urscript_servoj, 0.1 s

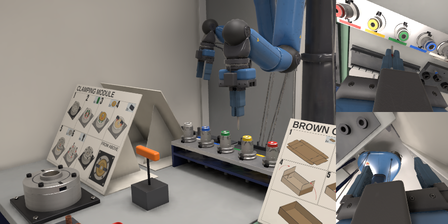R joints -8 -16 136 0 -109 -3, 347 -175 234, 18 3 -98, 20 -98 1, 94. L joints 45 2 112 -3 -112 0, 332 482 202, 0 6 -100, 72 -69 -4, 5. Torso joints 784. Base. Camera 556 1497 427, -2 -98 -21, -100 3 -5
servoj([-0.1460, -0.2826, 2.3666, 0.0048, -1.8997, -0.0589]) # right
rq_move(0) # right
servoj([0.7879, 0.0412, 1.9534, -0.0452, -1.9506, -0.0002]) # left
rq_move(242) # left
set_torso([0.784])
set_base([0.000, 0.000, 0.0000])

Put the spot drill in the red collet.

servoj([-0.1482, -0.2822, 2.3665, 0.0033, -1.9002, -0.0573]) # right
servoj([0.9393, 0.1248, 1.8870, -0.0269, -1.9681, 0.0126]) # left
rq_move(255) # left
set_base([0.000, 0.000, -0.0001])
